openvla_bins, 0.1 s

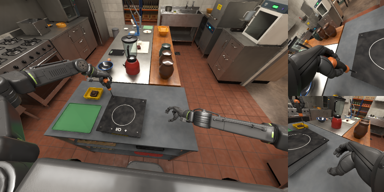R 153 126 601, -52 57 64, -11 -78 61, 44, tips 13 11 105, 20 68 105, 6 68 105, -8 34 55, -18 33 50. L -255 -86 668, 0 62 78, -77 50 -40, 25, tips 14 -19 104, 20 -57 105, 5 -58 105, -9 -36 47, -18 -35 43. Base. Head 6 52. Camera 722, 0 -62 -78

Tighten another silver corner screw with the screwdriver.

128 128 128 128 128 128 140 128 128 128 128 128 128 128 128 128 128 128 128 128 128 128 128 127 126 128 127 127 32 128 128 128 128 128 128 128 128 128 128 128 128 128 128 128 128 128 128 128 128
